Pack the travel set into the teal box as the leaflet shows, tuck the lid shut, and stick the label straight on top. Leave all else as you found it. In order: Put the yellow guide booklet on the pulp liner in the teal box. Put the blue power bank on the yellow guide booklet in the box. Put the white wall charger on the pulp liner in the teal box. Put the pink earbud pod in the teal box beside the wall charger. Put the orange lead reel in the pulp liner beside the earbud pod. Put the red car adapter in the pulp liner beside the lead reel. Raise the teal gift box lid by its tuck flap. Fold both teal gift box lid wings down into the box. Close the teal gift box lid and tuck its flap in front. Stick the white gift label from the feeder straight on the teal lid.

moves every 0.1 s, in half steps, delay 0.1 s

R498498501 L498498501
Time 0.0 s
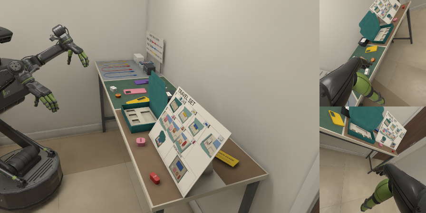C527 R362638498500600500598500479096t515488623i521606624m504606625r487607622l472604602e290627456 L370614598499600500402499522096t515512623i521394624m504394625r487393622l472396602e329599671

R498494501 L498496501
R498488501e500490500 L498488501e500490500
R498478501e500480500 L498476501e500478500
R498468501e500468500 L498466501e500468500
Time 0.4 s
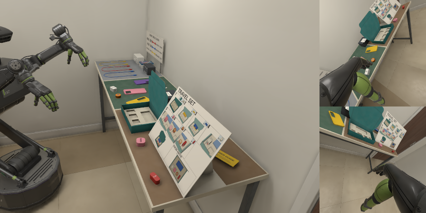C527 R362635498500600500598500479096t515488623i521606624m504606625r487607622l472604602e290625456 L370611598499600500402499521096t515512623i521394624m504394625r487393622l472396602e329597671

R498460501e500462500 L498460501e500464500
R498450501e502458501 L496452501e499460498
R499450502e503458503 L496452501e499460498
R498456501e502462501 L498458501e500462500
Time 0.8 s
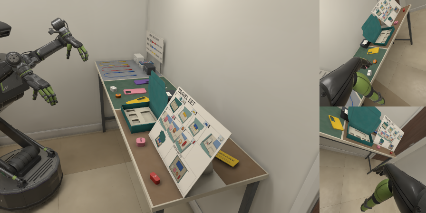C527 R362626498500600500598500479096t515488623i521606624m504606625r487607622l472604602e290616457 L370602598499600500402499522096t515512623i521394624m504394625r487393622l472396602e329588670

R498460501e500462500 L499460502e500462500
R498464501e500464500 L498462501e501464502
R498460501e500462500 L498460501e500462500
R498460501e500462500 L498460501e500462500
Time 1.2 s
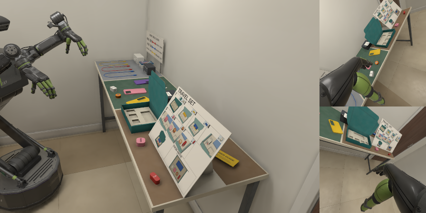C527 R362617498500600500598500479096t515488623i521606624m504606625r487607622l472604602e290607457 L370593598499600500402499521096t515512623i521394624m504394625r487393622l472396602e329580670

R496458501e500462500 L498458501e502462499
R496456501e500460500 L498456501e502460499
R498458501e500458500 L498458501e500460500
R498460501e500462500 L496462501e501462502
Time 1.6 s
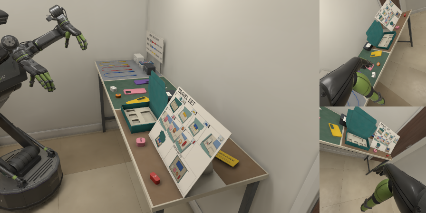C527 R362609498500600500598500479096t515488623i521606624m504606625r487607622l472604602e290599457 L370585598499600500402499522096t515512623i521394624m504394625r487393622l472396602e329571670

R498458501e500460500 L496458501e501460502
R498456501e500458500 L499456502e500458500
R498456501e500458500 L499456502e500460500
R498458501e502460501 L498458501e500460500
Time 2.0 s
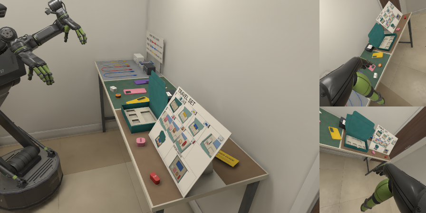C527 R362600498500600500598500479096t515488623i521606624m504606625r487607622l472604602e290590457 L370576598499600500402499522096t515512623i521394624m504394625r487393622l472396602e329562670

R498458501e500460500 L498458501e502460499
R496456501e500458500 L496456501e502458499
R496454501e501456502 L496454501e500456500
R499456502e502458501 L496456501e500458500
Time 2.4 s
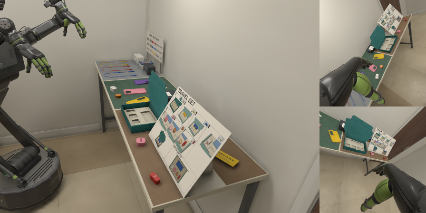C527 R362590498500600500598500479096t515488623i521606624m504606625r487607622l472604602e290580456 L370566598499600500402499522096t515512623i521394624m504394625r487393622l472396602e329552670

R498456501e502460501 L498458501e502460499
R498462501e500462500 L498464501e502462501
R498472501e498466499 L498472501e501466504
R496482501e498480499 L498482501e501480502
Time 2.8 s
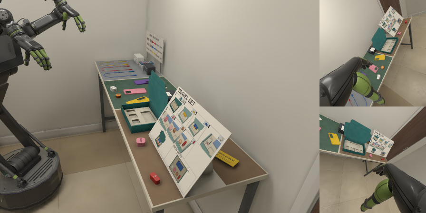C527 R363582498500600500598500479096t515488623i521606624m504606625r487607622l472604602e290572456 L370559598499600500402499522096t515512623i521394624m504394625r487393622l472396602e329544671

L496490501
R497496503
hold
hold
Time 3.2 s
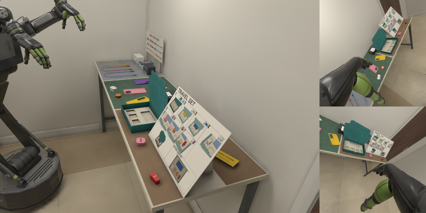C527 R362582498500600500598500479096t515488623i521606624m504606625r487607622l472604602e290571456 L370558598499600500402499521096t515512623i521394624m504394625r487393622l472396602e329543671

R498496501
hold
Ri499500500m500493500r500499500
Ri497500500m500467494r500480501l501492504
Ri495500500m501444473r501448487l503463506
Ri495500500m502449457r502437457l507439486
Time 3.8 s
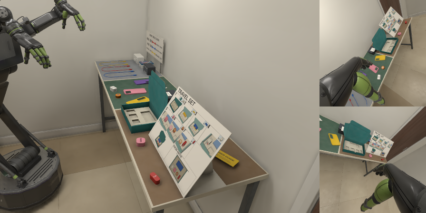C527 R362582498500600500598500479092t515488623i519606624m504584623r487594623l472599605e290571456 L370558598499600500402499522096t515512623i521394624m504394625r487393622l472396602e329543671

Rm501472460r502458447l506446460
Rm501492479r502486460l505473456
Rm501498493r501499487l501496474
Rm500499494r500500498l500500491
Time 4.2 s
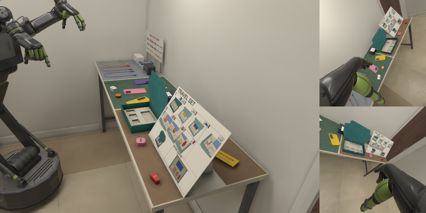C527 R362582498500600500598500479072t515488623i515605624m506544579r490540569l479538567e290571456 L370558598499600500402499522096t515512623i521394624m504394625r487393622l472396602e329543671

Rm500500495r500500498
Rl500500498
Rl500500498
R499498502r500500499
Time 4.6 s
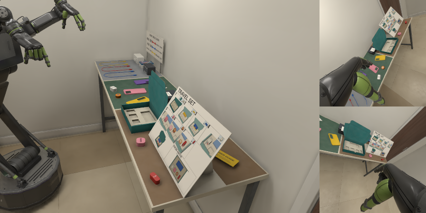C527 R362582498500600500598500479072t515488623i515605624m506544574r490540567l479538562e290571456 L370558598499600500402499522096t515512623i521394624m504394625r487393622l472396602e329543671

R498500507504500501500r500500499l500500498
R497502511509502502500
R494504518515502502500e498500499
R494506524519502503500e495498497
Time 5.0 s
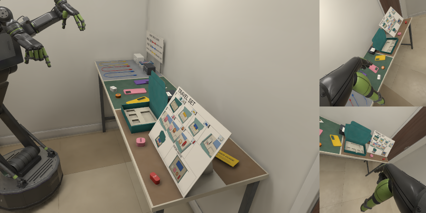C527 R362583501499600506598502478072t515488623i515605624m506544574r490540566l478538560e290571456 L370558598499600500402499522096t515512623i521394624m504394625r487393622l472396602e329543671

R493506529524504504500e495500497
R491506536531504506500e495508495
R488506540537506509500e492508494
R487504545540508510500e493504496
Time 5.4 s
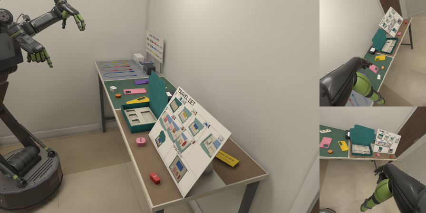C527 R360584509495596529597512477072t515488623i515605624m506544574r490540566l478538560e288572455 L370557598499600500402499522096t515512623i521394624m504394625r487393622l472396602e329542671

R486502549545510515500e495508497
R483494552550514518500e495506497
R481486555555516521500e490504494
R479482555558518526500e490506494
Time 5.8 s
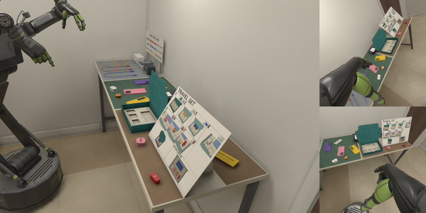C527 R357583522487577563591534476072t515488623i515605624m506544574r490540566l478538560e286573454 L370558598499600500402499521096t515512623i521394624m504394625r487393622l472396602e329543671

R481472553562520531500e490508494
R482464550568522538500e490508494
R485456545571526543500e488512493
R489446536573528549500e488512493
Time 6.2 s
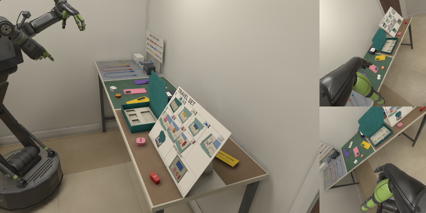C527 R353574534486533593573567488072t515488623i515605624m506544574r490540566l478538560e284575452 L370557598499600500402499522096t515512623i521394624m504394625r487393622l472396602e329543671

R494440526573528557500e488510493 L499500502e502496499
R502434516576528563500e486508493 Le501502498
R511434501578528569500e485512491
R518432489579526574500e486510493 Le499500498
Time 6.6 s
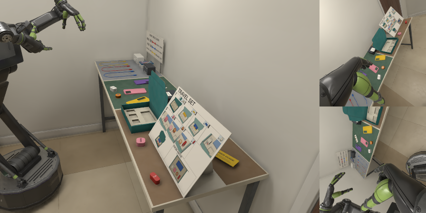C527 R354560538502481598540590517072t515488623i515605624m506544574r490540566l478538560e281576451 L370558598499600501402499521096t515512623i521394624m504394625r487393622l472396602e329543671

R526436475581524580500e483510492
R535444460582522584500e483510492
R544454447585520589500e486506493
R550468437586518591500e481510492
